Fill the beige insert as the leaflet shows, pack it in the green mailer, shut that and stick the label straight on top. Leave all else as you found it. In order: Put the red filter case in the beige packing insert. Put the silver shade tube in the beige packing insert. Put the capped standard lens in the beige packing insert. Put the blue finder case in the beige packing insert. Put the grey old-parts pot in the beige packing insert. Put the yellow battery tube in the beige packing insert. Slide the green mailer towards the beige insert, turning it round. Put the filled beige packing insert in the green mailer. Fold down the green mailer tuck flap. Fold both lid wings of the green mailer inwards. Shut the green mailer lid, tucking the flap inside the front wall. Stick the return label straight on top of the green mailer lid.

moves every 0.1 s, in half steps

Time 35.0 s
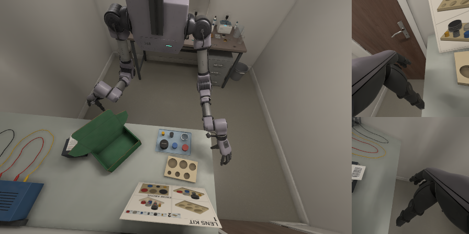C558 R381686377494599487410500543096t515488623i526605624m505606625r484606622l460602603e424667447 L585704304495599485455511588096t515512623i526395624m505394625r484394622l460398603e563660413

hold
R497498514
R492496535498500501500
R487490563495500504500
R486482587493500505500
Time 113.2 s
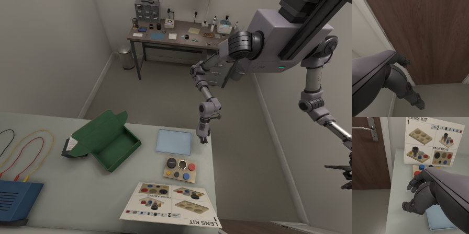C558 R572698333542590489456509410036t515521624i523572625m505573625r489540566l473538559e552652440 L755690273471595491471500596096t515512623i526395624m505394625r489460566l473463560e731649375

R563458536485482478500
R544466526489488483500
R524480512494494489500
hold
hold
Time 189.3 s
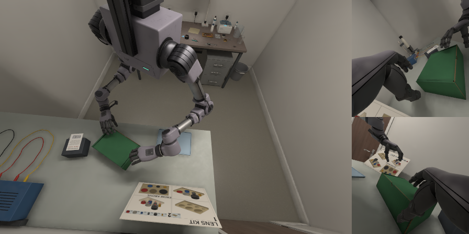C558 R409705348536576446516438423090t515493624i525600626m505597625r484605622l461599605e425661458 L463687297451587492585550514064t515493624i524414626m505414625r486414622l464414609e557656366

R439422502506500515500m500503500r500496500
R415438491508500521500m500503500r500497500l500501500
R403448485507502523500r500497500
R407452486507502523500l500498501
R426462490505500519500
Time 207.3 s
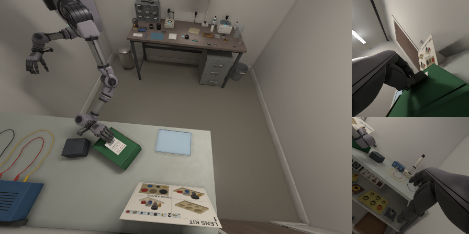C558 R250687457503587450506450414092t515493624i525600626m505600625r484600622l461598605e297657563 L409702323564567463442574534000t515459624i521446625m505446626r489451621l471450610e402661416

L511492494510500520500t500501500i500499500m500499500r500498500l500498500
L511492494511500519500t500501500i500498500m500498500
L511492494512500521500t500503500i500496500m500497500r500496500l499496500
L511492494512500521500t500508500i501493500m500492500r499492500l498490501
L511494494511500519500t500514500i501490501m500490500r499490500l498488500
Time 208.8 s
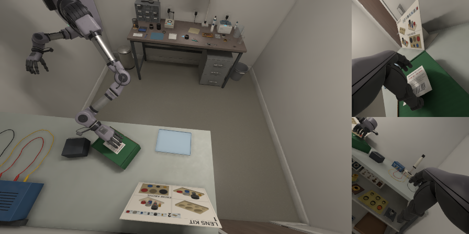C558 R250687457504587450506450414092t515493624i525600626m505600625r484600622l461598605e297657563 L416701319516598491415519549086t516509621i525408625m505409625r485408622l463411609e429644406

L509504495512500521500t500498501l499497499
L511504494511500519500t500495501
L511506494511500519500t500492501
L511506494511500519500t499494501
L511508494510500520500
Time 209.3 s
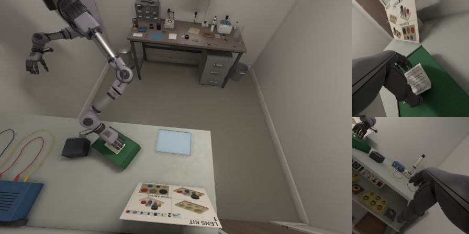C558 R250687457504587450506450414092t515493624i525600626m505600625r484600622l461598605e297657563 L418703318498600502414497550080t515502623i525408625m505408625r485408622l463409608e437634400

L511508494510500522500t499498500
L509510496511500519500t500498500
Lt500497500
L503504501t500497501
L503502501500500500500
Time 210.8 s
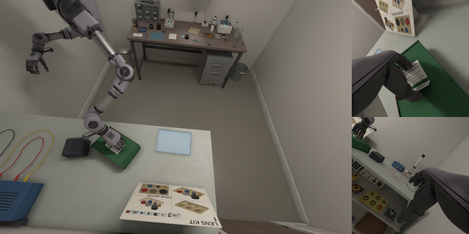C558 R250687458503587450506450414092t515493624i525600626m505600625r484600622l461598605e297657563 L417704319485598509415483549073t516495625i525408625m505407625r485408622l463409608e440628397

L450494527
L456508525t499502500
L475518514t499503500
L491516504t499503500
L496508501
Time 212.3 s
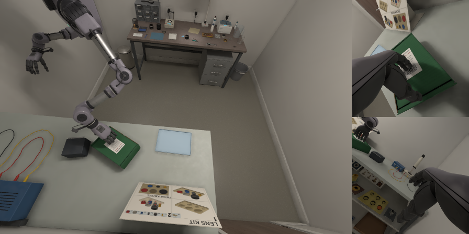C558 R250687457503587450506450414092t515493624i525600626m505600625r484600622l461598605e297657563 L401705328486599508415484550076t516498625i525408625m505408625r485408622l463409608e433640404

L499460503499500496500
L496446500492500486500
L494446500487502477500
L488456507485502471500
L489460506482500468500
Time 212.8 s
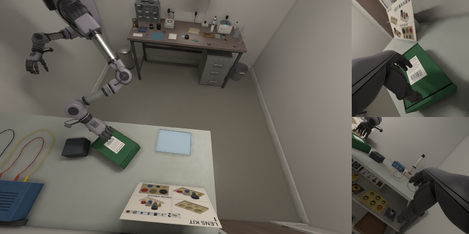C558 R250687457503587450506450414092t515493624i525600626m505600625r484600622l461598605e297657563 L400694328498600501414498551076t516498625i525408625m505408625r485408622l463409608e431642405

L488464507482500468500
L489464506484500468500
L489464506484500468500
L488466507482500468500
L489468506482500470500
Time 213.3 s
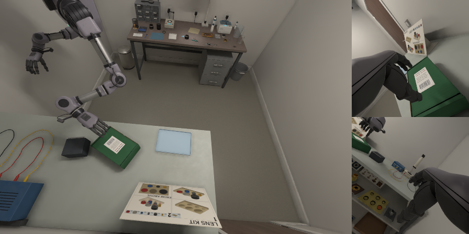C558 R250687457503587450506450414092t515493624i525600626m505600625r484600622l461598605e297657563 L398683330529594483419533548076t516498625i525408625m505408625r485408622l463409608e417654412

L491472505486500473500
L494482502491500482500
hold
L500500500
hold
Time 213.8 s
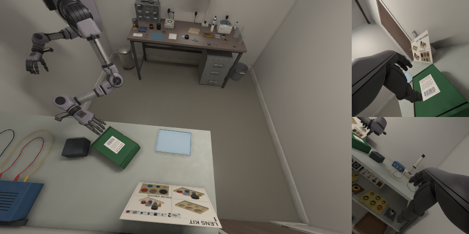C558 R250687457503587450506450414092t515493624i525600626m505600625r484600622l461598605e297657563 L397679330541588477424547545076t516498625i525408625m505408625r485408622l463409608e411657414

hold
hold
hold
hold
hold
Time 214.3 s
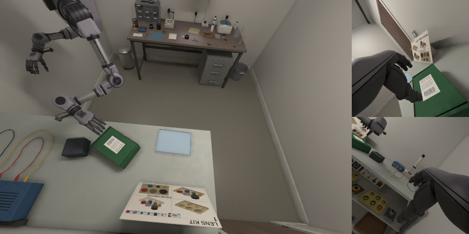C558 R250687457503587450506450414092t515493624i525600626m505600625r484600622l461598605e297657563 L397679330541588477424547545076t516498625i525408625m505408625r485408622l463409608e411657414

hold
hold
hold
hold
hold
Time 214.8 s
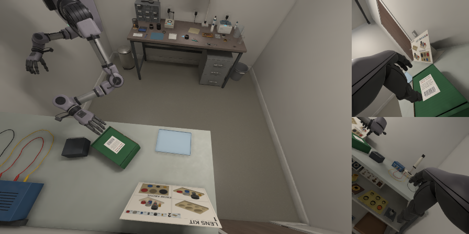C558 R250687457503587450506450414092t515493624i525600626m505600625r484600622l461598605e297657563 L397679330541588477424547545076t516498625i525408625m505408625r485408622l463409608e411657414

done
